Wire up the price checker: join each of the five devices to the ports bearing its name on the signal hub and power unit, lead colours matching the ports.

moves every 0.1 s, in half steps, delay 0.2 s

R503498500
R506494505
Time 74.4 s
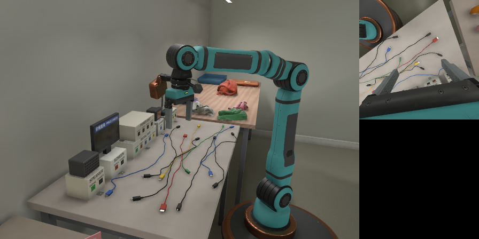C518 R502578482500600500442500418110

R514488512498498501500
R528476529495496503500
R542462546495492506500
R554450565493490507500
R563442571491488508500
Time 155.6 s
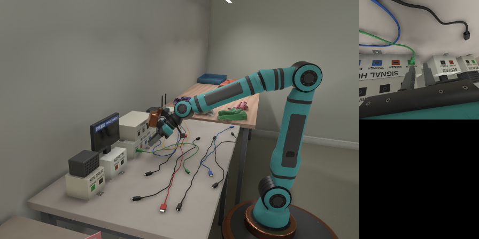C518 R468629552432571485522500402021

R535496481500452500500
R535498481500452500500
R536498481500454500500
R536498481500454500500
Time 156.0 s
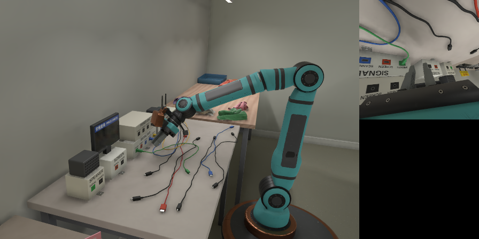C518 R474628548438571466548500412021

R537498480500454500500
R537500482498454499500
R535500482499454499500
R537500481499454498500
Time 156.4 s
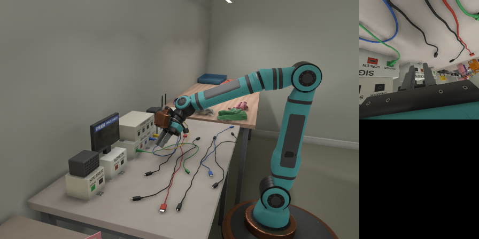C518 R480628545450571450571501429021

R537500482502454499500
R537498483500454500500
R536498482500454500500
R538500482499454498500
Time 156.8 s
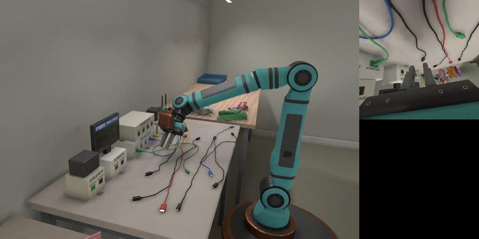C518 R486628542466571438588500452021

R538500481499454498500
R539500482499452498500
R537500483500452500500
R536500485500454498500
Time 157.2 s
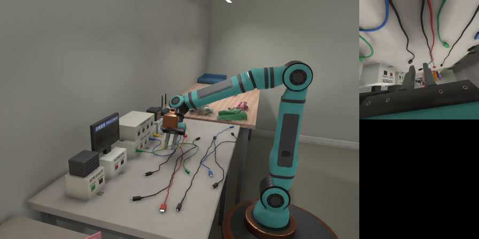C518 R492628539485571431598500478021

R537500483500454498500
R538498484500454498500
R537498484500454500500
R536498485500454500500
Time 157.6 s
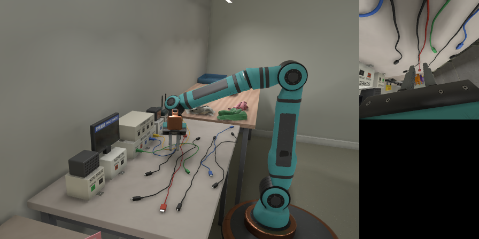C518 R499629536505571430600500507021

R536498485500456500500
R533498487500462500500
R527498491500468500500
R518498493498478499500
